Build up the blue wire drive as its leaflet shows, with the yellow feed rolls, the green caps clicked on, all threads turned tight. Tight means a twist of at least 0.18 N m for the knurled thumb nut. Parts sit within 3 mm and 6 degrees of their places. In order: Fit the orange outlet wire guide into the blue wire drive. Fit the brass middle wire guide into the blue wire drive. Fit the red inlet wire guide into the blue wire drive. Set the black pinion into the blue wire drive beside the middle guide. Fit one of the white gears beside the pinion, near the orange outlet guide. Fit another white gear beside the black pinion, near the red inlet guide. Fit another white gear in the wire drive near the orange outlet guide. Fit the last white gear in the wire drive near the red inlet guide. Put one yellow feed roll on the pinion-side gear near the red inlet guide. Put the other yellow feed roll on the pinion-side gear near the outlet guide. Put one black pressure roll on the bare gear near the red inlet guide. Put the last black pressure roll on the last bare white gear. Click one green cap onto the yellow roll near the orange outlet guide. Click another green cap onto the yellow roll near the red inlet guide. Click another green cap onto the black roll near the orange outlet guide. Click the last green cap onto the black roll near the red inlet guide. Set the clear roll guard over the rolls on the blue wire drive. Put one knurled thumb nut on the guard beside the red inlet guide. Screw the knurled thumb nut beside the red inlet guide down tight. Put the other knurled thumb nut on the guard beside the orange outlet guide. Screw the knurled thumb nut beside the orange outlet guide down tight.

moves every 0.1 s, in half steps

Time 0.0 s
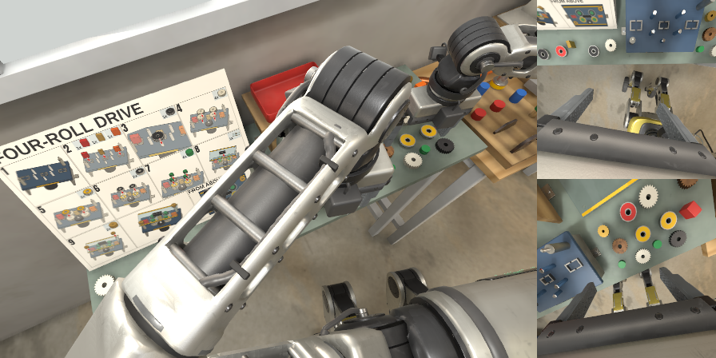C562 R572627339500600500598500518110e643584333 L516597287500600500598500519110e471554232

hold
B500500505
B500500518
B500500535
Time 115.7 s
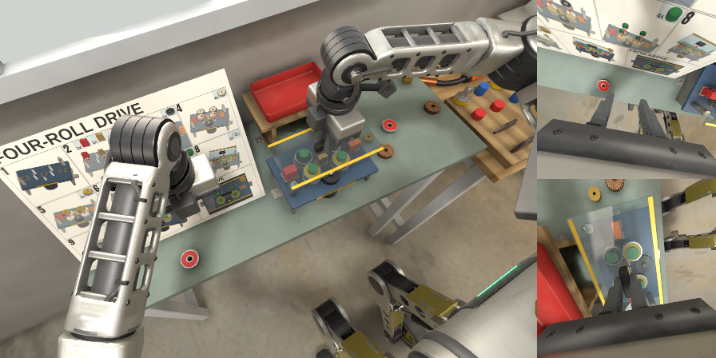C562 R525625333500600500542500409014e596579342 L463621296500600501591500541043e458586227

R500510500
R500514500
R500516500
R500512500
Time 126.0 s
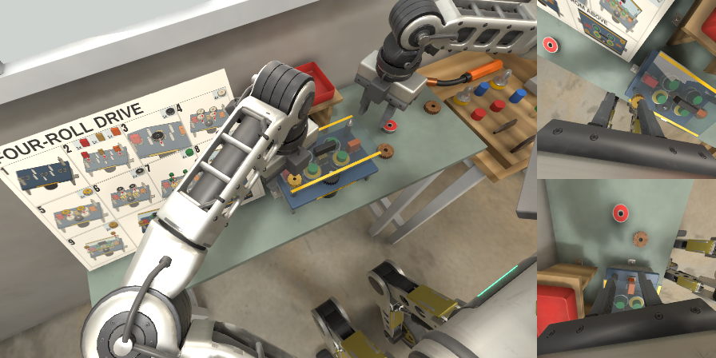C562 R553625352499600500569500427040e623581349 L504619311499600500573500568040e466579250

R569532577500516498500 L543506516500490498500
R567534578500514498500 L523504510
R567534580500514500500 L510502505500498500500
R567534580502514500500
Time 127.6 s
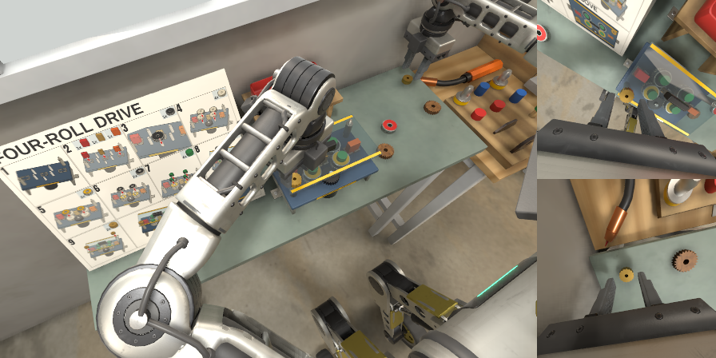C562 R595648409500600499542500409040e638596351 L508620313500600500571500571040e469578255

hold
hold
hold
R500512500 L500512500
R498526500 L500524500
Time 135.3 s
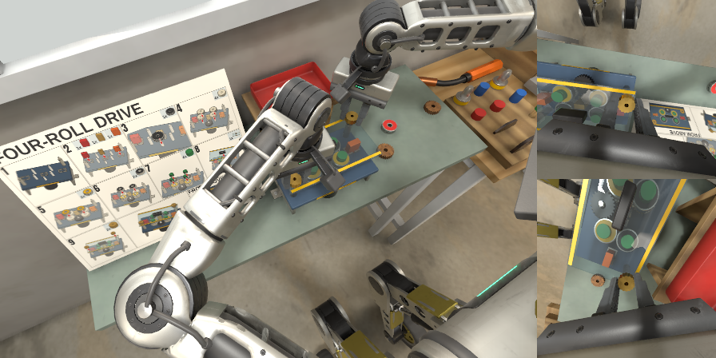C562 R541628352500600500418500558026e613572345 L508628314500600501403500475026e467589257

R500502500500604500500 L500500498498604500500e500508502
R500502500500598500511e497478490 L500500498500596500511
R500502500500562500500 L500500498500560500500
L500500500500522500500
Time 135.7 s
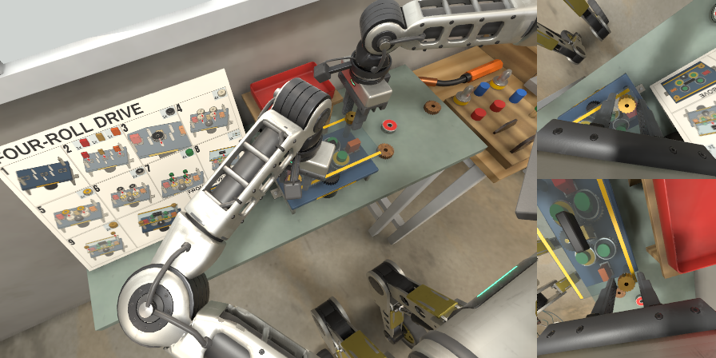C562 R541628352500600500471500596037e613568343 L508628313500600501408500539037e467591257

hold
R500498500500492500500 L500500500498492500500
R500498500500456500500 L500500498500454500500
R500500500500416500500 L500500500500414500500
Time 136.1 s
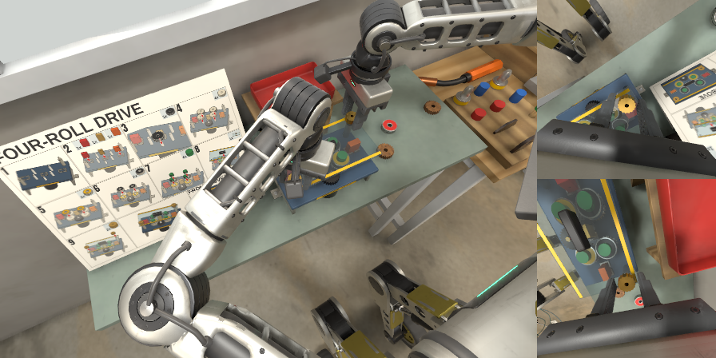C562 R541628352500600500459500591037e613569343 L509628313500600500404500527037e467591257

R500500500502396500500 L500500500500396500500e500486496
R500500500502394500500 L500500500500392500500
R500500500500394500500 L500500500502390500500
R498502500500394500500 L500500500502392500500
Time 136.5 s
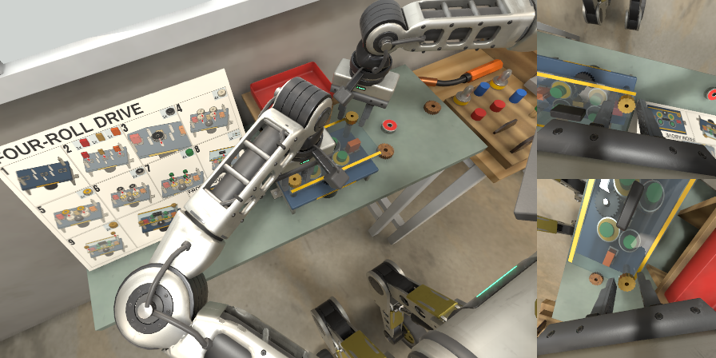C562 R541628352500600500406500535037e613573345 L509628313500600500414500449037e467589257

R498502500500394500500 L500500500500392500500e500486496
R500500500500394500500 L500500500500392498500
R500498502500394500500 L500500500500392498500
R500500500500394500500 L500500500500392500500e500486496
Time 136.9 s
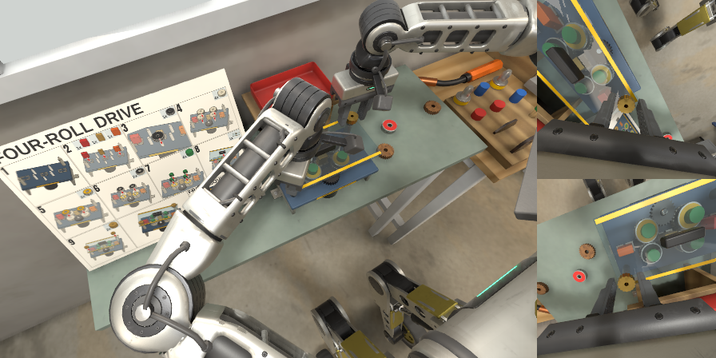C562 R541628352500600500410500457037e613576347 L509628313500600500478500402037e467587256

R500500500500392500500 L500500500500392500500
R500500500500392500500 L500500500502392500500
R500502500500394500500 L498500500502390500500
R500500500500394500500e500506502 L500500500500390500500e502484496
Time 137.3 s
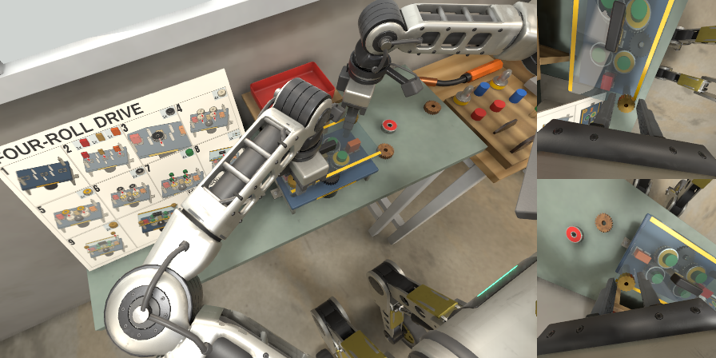C562 R541628352500600500469500405037e613579348 L508628313499600501557501418037e467584255

R500500500500394500500 L502500500500392498500
R500498500500394500500 L500500500500392498500
R500500500500394500500 L498500500500392500500e502486496
R500502500500394500500 L500500500500392500500
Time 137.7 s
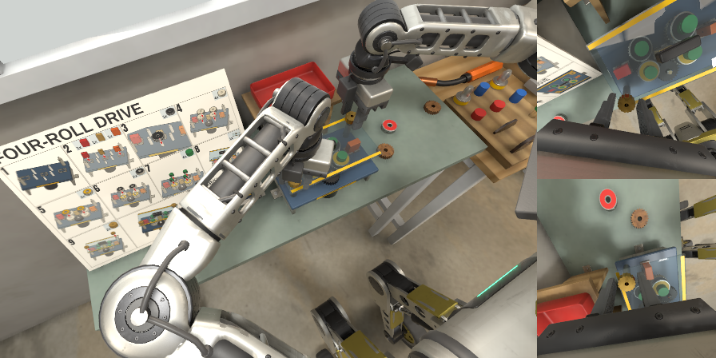C562 R541628352500600500547500412037e613581348 L508628313500600500599500485037e468581255

R500500500500394500500 L502498500502392500500
R500500500500394500500 L500500500502392500500e503484494
R500500500500394500500 L500500500502392498500
R500500500500394500500 L500500500500392498500
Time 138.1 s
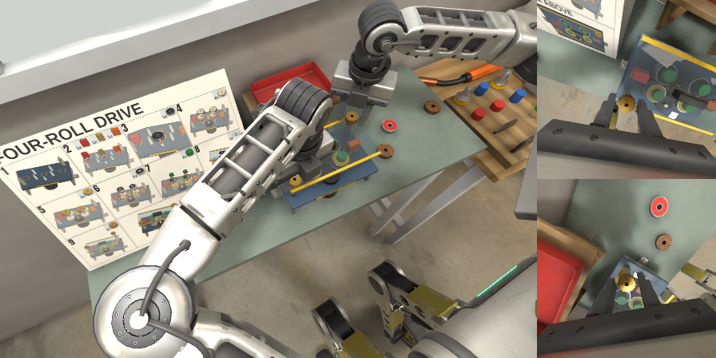C562 R541628352500600500596500473037e612584349 L509628313500600501578500562037e468578254

R500500500500394500500 L500500500500392498500e506480497
R500500500500394500500e500502500 L500500500500392500500
R500500500500394500500 L500500500500392500500
R500500500500394500500 L500500500502392500500
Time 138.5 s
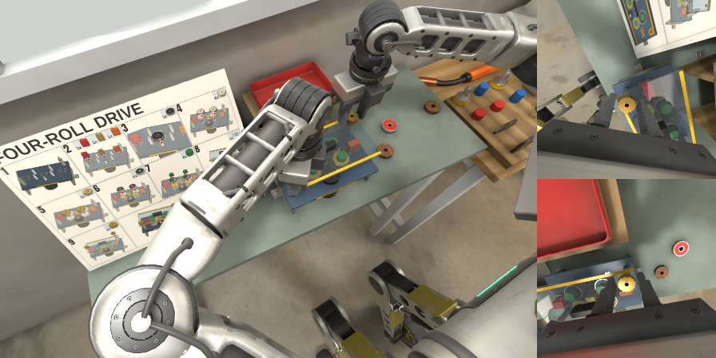C562 R541628352500600500586500550037e612585349 L509628313500600500508500600037e469574253

R500502500500392500500 L500500500502392500500
R500500500500400500463 L500500500500400500463e507478495
R500500500500438500500 L500498500500438500500
L500500500500478500500
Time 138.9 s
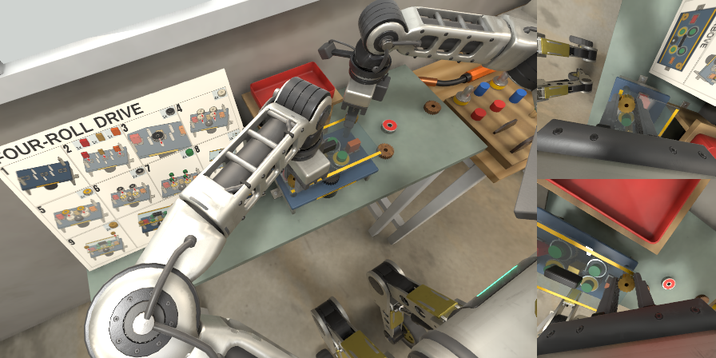C562 R541628352500600500536500593026e612587349 L508628314499600500444500583026e471570252

hold
hold
hold
R500500500500544500500 L500500500500546500500
R500500500500590500500 L500500500500590500500
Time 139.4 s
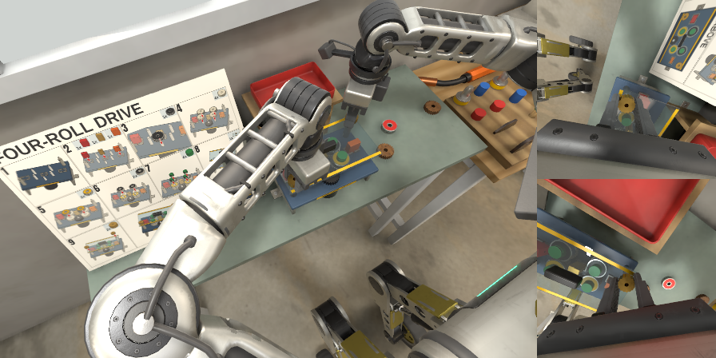C562 R541628352500600500547500588026e612587349 L508628314500600500454500589026e470571252

R500500500500606500500 L500500500500606500500
R500500500500606500500 L500500500500608500500e494514501
R500500498500606500500 L500500500500608500500
R500500498500606500500e504484496 L500500500498608500500
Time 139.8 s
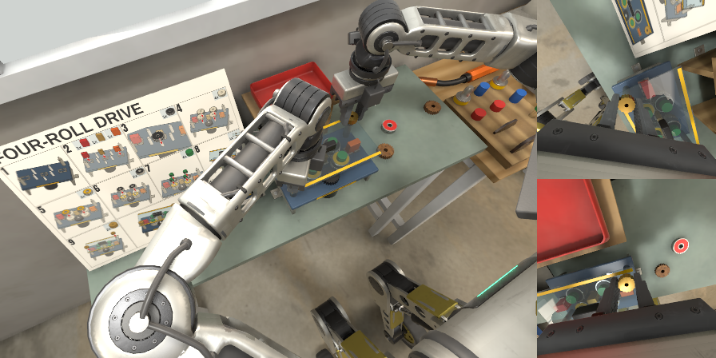C562 R541628352500600500596500527026e612585349 L508628314500600501533499594026e469575253

R500500498500606500500 L500500500498608502500
R500500498500606500500 L500500500500610502500
R498500498500606500500 L500500500500610500500e498508502
R498500498500606500500 L500500500498608500500
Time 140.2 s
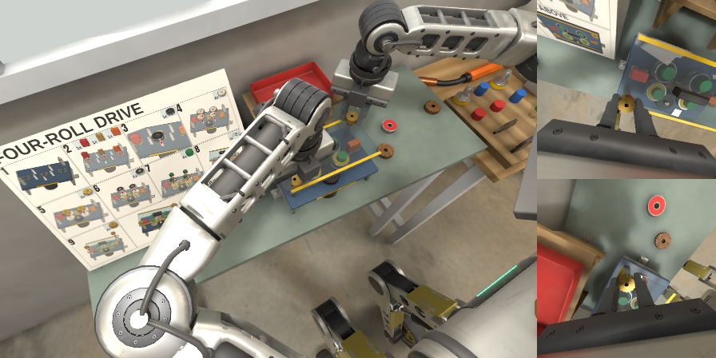C562 R541628352500600500586500450026e613582348 L508628313500600500592500540026e468579254

R498500498500606500500 L500500500500608502500
R498502500500606502500 L500500500500608502500
R498502500500606502500 L500500500500608500500
R498500500500606502500 L500500500498608500500e500508504
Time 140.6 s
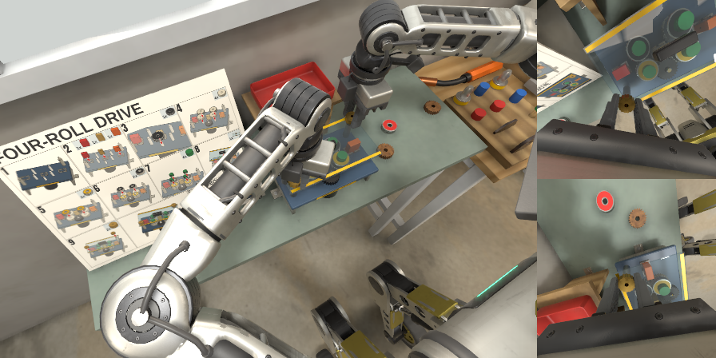C562 R541628352500600500533500406026e613581348 L508628313500600500595500470026e467582255

R498502500500606500500 L500500500498608502500
R498502500500608500500 L502500500500608502500
R498502500500608500500e501482494 L502500500500610500500
R498502500500606502500 L502500500500610500500
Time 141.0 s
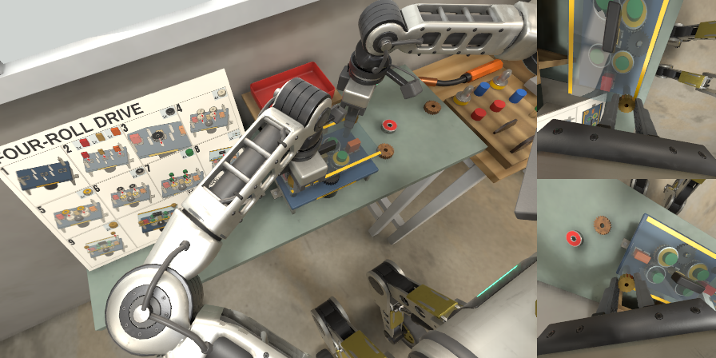C562 R541628352501600500446500416026e613578347 L508628314499600500534500406026e467585256

R498502502500606502500 L502500500500608500500e500506502
R498502502500606500500 L502500500498608500500
R498502502500606500500 L502500500498608500500
R498502502500608500500 L502500500498610500500
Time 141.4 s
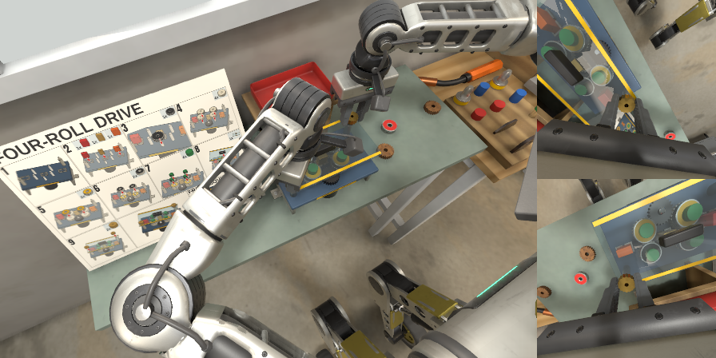C562 R541628352500600500402500480026e613575346 L508628314500600500455500411026e467587256

R500502502502608500500 L500500500500610500500e500506502
R500502502502606500500 L500500500500608500500
R500502502500606500500 L500500498498608502500
R500502502500606500500 L500500498498608502500
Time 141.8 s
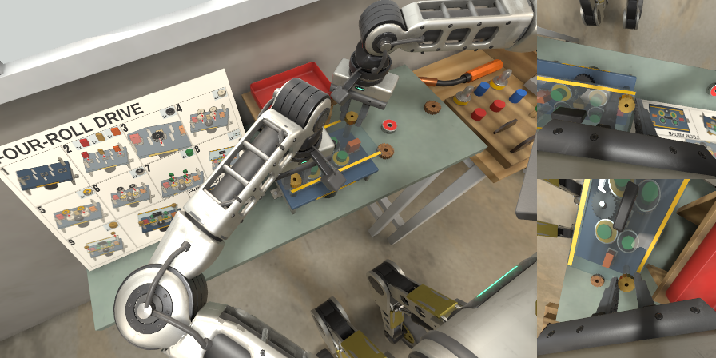C562 R541628352500600500412500548026e613572345 L508628314500600501407500463026e467589257

R500502502500606500500e499480490 L500500500498608502500e500506502
R500502500500600500511 L500500500500602500511
R500502500500562500500 L500500500500564500500
R500500500500522500500 L500500500
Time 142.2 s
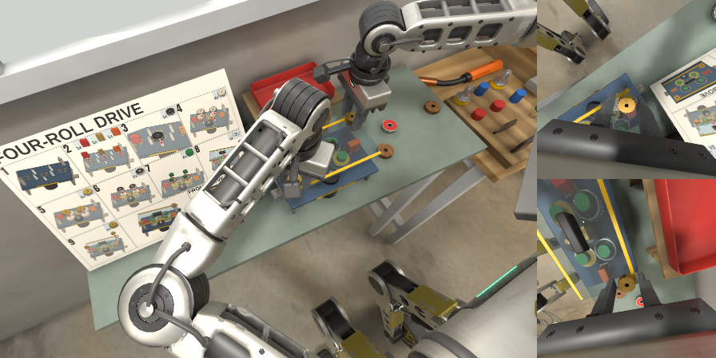C562 R541628352500600500470500596037e613569343 L508628314500600501408500539037e467591257

hold
R502500500500492500500 L500500500500492500500
R500500500500454500500 L500500500500454500500
R500500500500414500500 L500500500500414500500e500490498
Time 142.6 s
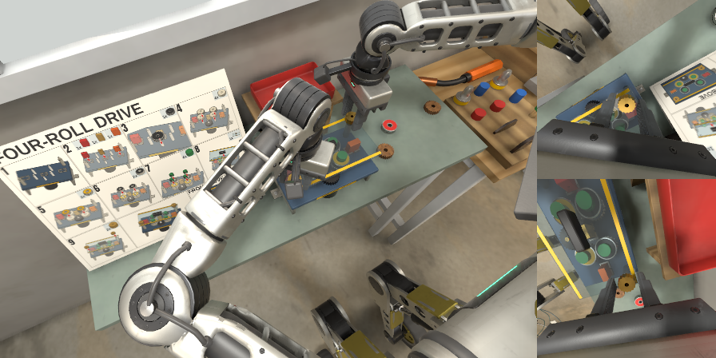C562 R541628352500600500458500591037e613569344 L508628314500600500404500527037e467591257

R500500502500398500500 L500500500500396500500
R500500500500394500500 L500500500500392500500
R500500500500394500500 L500500500502392500500e500488496
R500500500500394500500 L500500500502392500500
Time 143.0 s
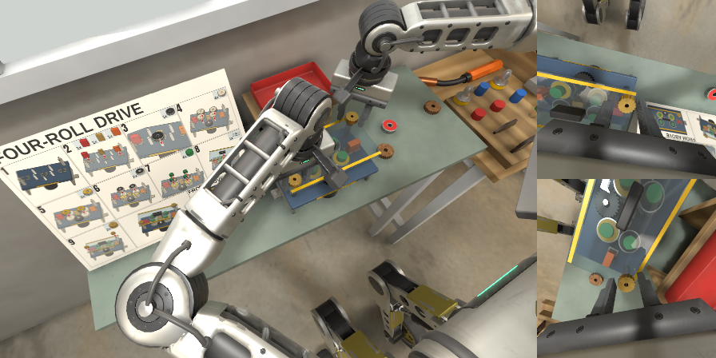C562 R541628352500600500406500535037e613573345 L508628314500600500414500449037e467589257

R500500500500394500500 L500500498500392500500
R500500500500394500500 L500500500500392498500e500488496
R500500500500394500500 L500500500502390498500
R500500500500394500500 L500500500502390500500
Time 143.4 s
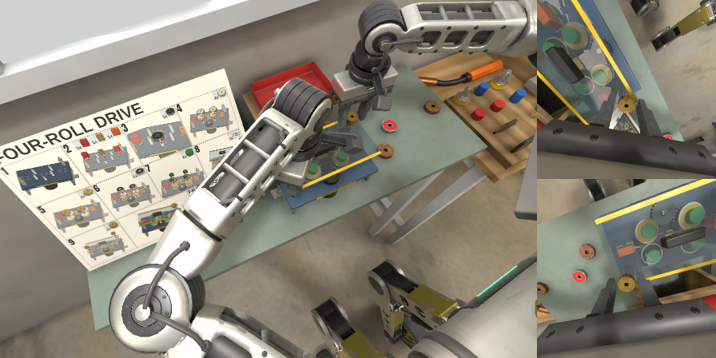C562 R541628352500600500410500456037e613577347 L508628313500600501479501402037e467586256

R500500500500394500500 L500500500500392500500e502486498
R500500500500394500500 L500500500500392500500
R500500500500392500500e502508502 L500500500500392498500
R500500500500392500500 L500500500500392498500
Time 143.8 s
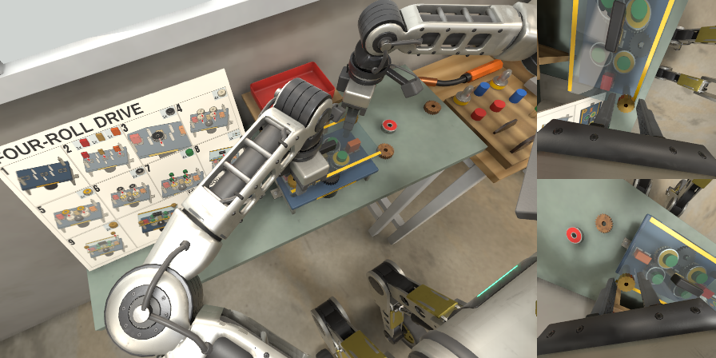C562 R541628352500600500469500405037e613579347 L509628313500600500557500418037e467584255

R500500500500394500500 L500500500500392500500e502484496
R500500500500394500500 L500500500500392500500
R500500500500394500500 L500498500502392500500
R500500500500394500500 L500500500502392500500
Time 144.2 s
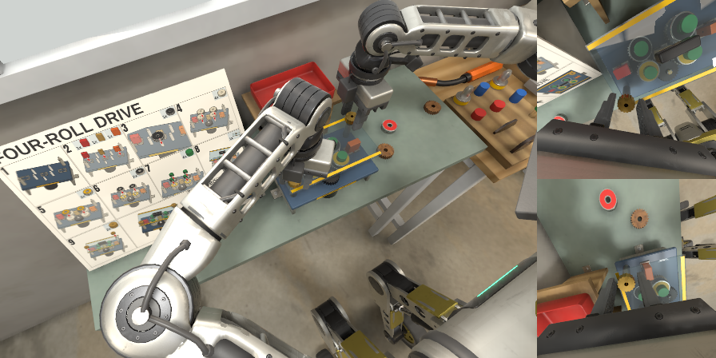C562 R541628352500600500547500412037e613582348 L508628313499600500599501485037e468581255

R500500500500394500500 L500500500502392498500e503484494
R500500500500394500500 L500500500500392498500
R500502500500394500500e498506502 L500500500500392498500
R500500500500394500500 L500500500500392500500
